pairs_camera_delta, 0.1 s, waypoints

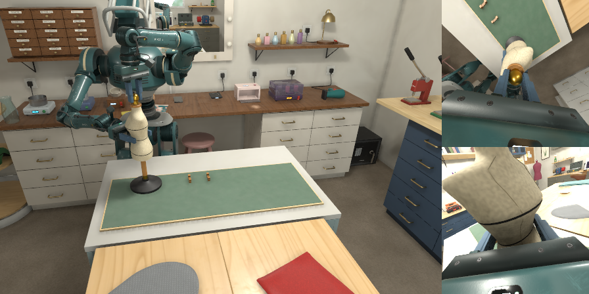R -304 -41 1166, 85 29 -44, -52 39 -76, 72. L -309 -178 1103, -1 89 46, -64 35 -69, 27. Base. Camera 730, 0 -89 -45

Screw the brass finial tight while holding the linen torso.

R: position x=+0 y=+0 z=+0 rotation rx=+0.0 ry=+0.1 rz=+0.0 grip=-5 | L: position x=+0 y=+0 z=+0 rotation rx=-0.6 ry=+35.7 rz=+18.3 grip=-27 | base forward=+0 left=+0 turn_left=+0.0
